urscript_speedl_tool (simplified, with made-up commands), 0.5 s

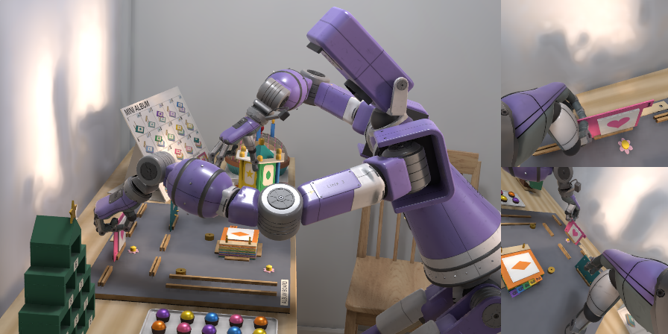R -8 589 1961, 0 100 1, -93 0 -38, 96, tips 15 -12 123, 24 106 124, 6 107 125, -10 40 66. L -279 679 1682, 2 95 31, 100 -4 8, 0, tips 18 -38 105, 20 -51 107, 6 -43 73, -10 -41 65. Base. Camera 763, 2 28 96, 100 -6 0

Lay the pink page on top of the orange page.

right: speedl(in_tool([0.098, 0.106, -0.066, -0.37, -0.22, -0.16]), a=5)
right: rq_move(0)
right: set_thumb([0.000, 0.000, 0.000])
right: set_index([0.000, 0.000, 0.000])
right: set_middle([0.000, 0.000, 0.000])
right: set_ring([0.000, 0.000, 0.000])
left: speedl(in_tool([0.029, 0.030, -0.068, -0.14, 0.06, -0.09]), a=5)
left: rq_move(255)
left: set_thumb([0.002, -0.010, -0.007])
left: set_index([0.003, 0.009, -0.007])
left: set_middle([0.000, 0.000, -0.009])
left: set_ring([0.000, 0.000, -0.009])
set_base([0.000, 0.000, 0.000])
